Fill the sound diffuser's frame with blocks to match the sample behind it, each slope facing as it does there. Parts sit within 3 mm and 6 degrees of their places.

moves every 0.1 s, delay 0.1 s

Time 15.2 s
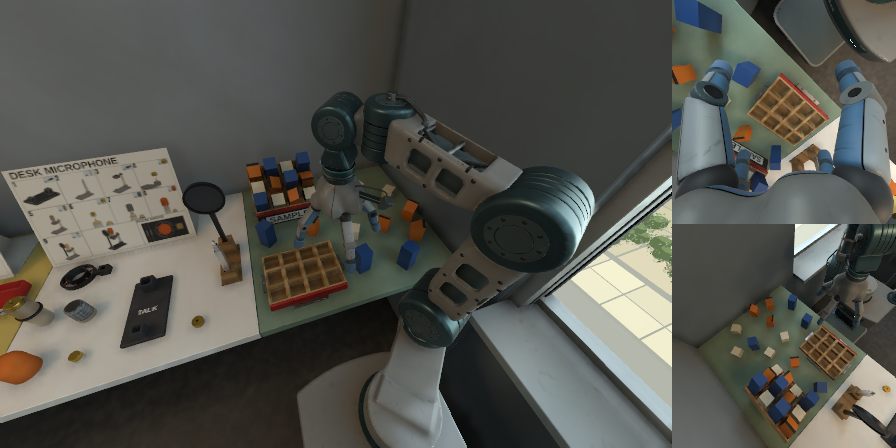C546 R500607345500600500404500473161t500407658i593500658m500593658r407500658e554551300

hold
R500498500
R500492500e500492500
R500485500e500484500
R500478500e500479500
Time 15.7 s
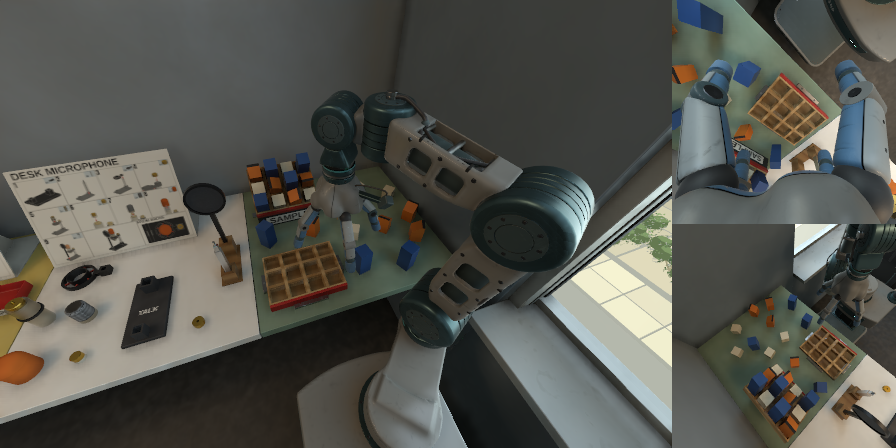C546 R500607345500600500404500473161t500407658i593500658m500593658r407500658e554551300

R500473500e501478501
R500471500e502477501
R500473500e501477500
R500476500e500477500
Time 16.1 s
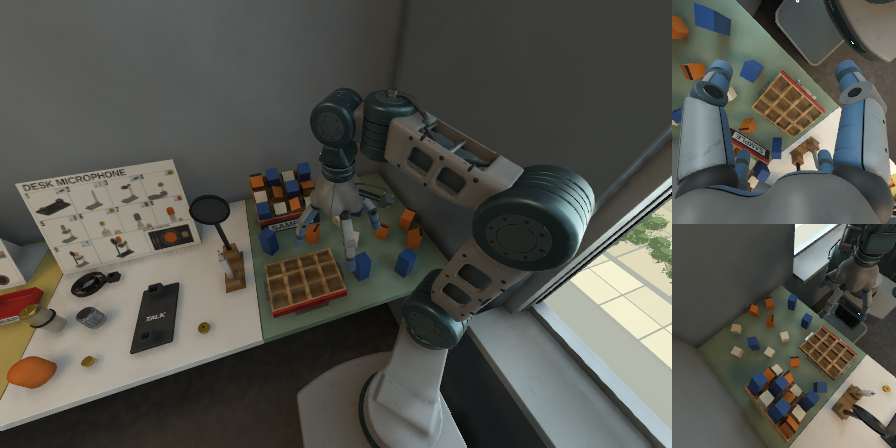C546 R500606345500600501404500473161t500407658i593500658m500593658r407500658e555551300

R500477500e499478500
R500477500e499478500
R500476500e499477500
R500476500e499477500
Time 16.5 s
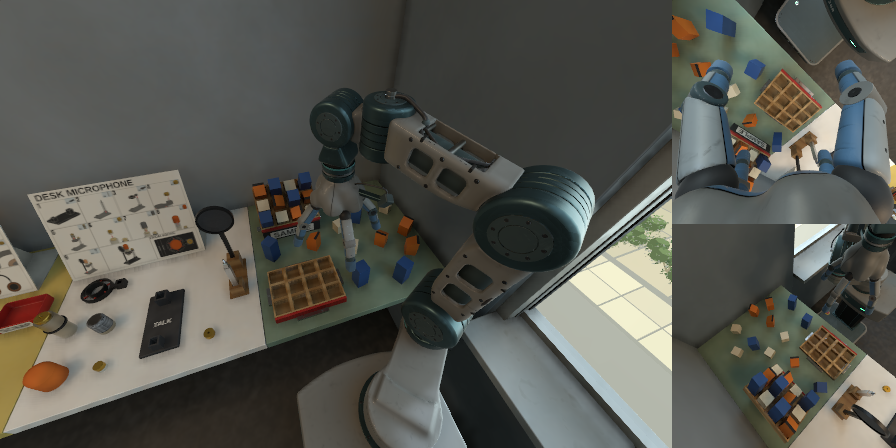C546 R500606345500600500404500473161t500407658i593500658m500593658r407500658e555552300

R500480499e498478500
R500487500e497482499
R500495500
hold
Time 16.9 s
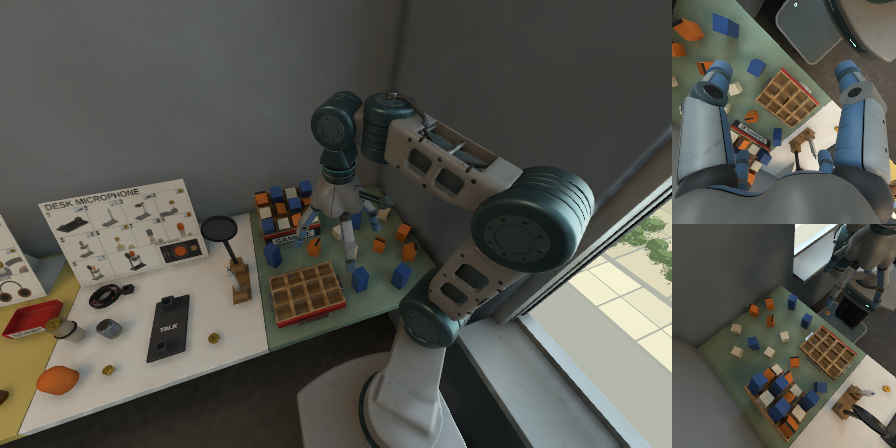C546 R500607345500600500404500473161t500407658i593500658m500593658r407500658e554551300

hold
hold
hold
B505500500
B517500500
